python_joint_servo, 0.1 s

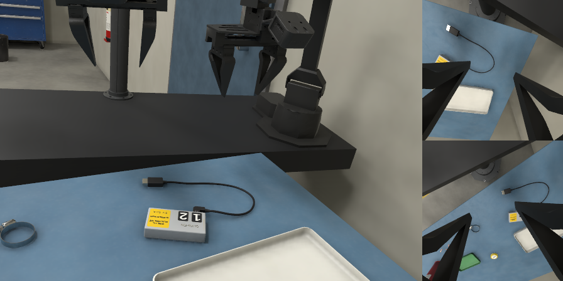R joints 59 25 51 6 102 68, 293 -48 223, -6 8 -99, 15 99 7, 66. L joints 49 12 78 1 93 58, 324 158 192, -4 2 -100, -16 99 3, 66. Camera 848 -94 363, -84 34 -43, 31 94 14
right.servo_j([1.027, 0.445, 0.888, 0.097, 1.772, 1.191])
right.gripper.move(0.066)
left.servo_j([0.859, 0.202, 1.358, 0.020, 1.628, 1.018])
left.gripper.move(0.066)

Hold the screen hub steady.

right.servo_j([0.992, 0.444, 0.932, 0.146, 1.704, 1.290])
left.servo_j([0.848, 0.227, 1.343, 0.036, 1.617, 1.098])
